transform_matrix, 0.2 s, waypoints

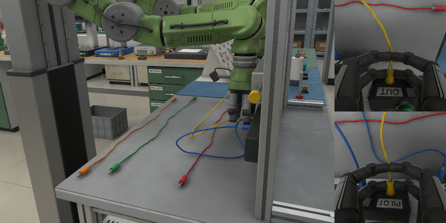R 596 -79 83, 1 -8 -100, 1 100 -8, 0, tips 18 -7 129, 18 4 129, -18 11 129, -18 -12 129. L 595 201 123, -1 0 -100, -2 100 0, 0, tips 18 6 129, 18 -4 129, -18 -11 129, -18 12 128. Base. Camera 719 -853 395, -38 86 -33, 92 39 -5
right matrix: -1.000 0.009 0.006 0.596 0.008 0.996 -0.085 -0.079 -0.007 -0.085 -0.996 0.083; gripper: 0.000; thumb: 0.018 -0.007 0.129; index: 0.018 0.004 0.129; middle: -0.018 0.011 0.129; ring: -0.018 -0.012 0.129
left matrix: -1.000 -0.019 -0.009 0.595 -0.019 1.000 0.003 0.201 0.009 0.003 -1.000 0.123; gripper: 0.000; thumb: 0.018 0.006 0.129; index: 0.018 -0.004 0.129; middle: -0.018 -0.011 0.129; ring: -0.018 0.012 0.128
base: 0.000 0.000 0.000

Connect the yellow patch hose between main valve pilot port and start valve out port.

right matrix: -1.000 0.009 0.013 0.596 0.008 0.997 -0.081 -0.079 -0.014 -0.080 -0.997 0.083; gripper: 0.003; thumb: 0.018 -0.017 0.131; index: 0.018 0.016 0.130; middle: -0.018 0.016 0.130; ring: -0.018 -0.016 0.130
left matrix: -1.000 -0.019 -0.003 0.596 -0.019 1.000 0.007 0.201 0.002 0.007 -1.000 0.123; gripper: 0.004; thumb: 0.018 0.017 0.131; index: 0.018 -0.016 0.130; middle: -0.018 -0.016 0.130; ring: -0.018 0.017 0.129
